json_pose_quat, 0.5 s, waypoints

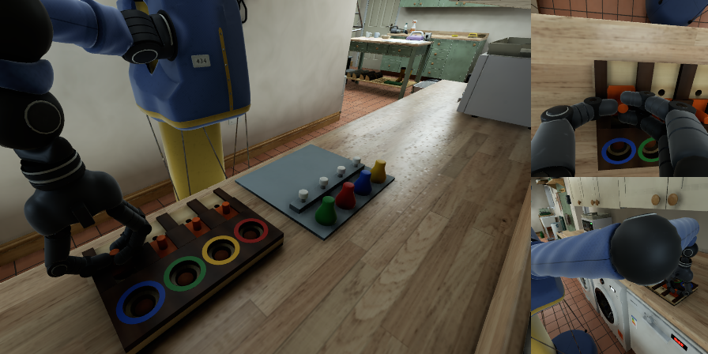R 699 -553 949, -2 8 -100, -2 100 9, 0, tips 0 -13 158, 15 11 159, -15 9 159. Camera 1090 -551 1310, -63 55 -54, 65 76 1
{"arm": {"position": [0.699, -0.553, 0.949], "rotation": [0.008, 0.012, -0.999, -0.043], "gripper": 0.000, "thumb": [0.000, -0.013, 0.158], "index": [0.015, 0.011, 0.159], "middle": [-0.015, 0.009, 0.159]}}

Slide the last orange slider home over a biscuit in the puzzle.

{"arm": {"position": [0.722, -0.552, 0.950], "rotation": [0.005, 0.013, -0.999, -0.042], "thumb": [0.000, -0.009, 0.155], "index": [0.015, 0.007, 0.158], "middle": [-0.015, 0.006, 0.158]}}
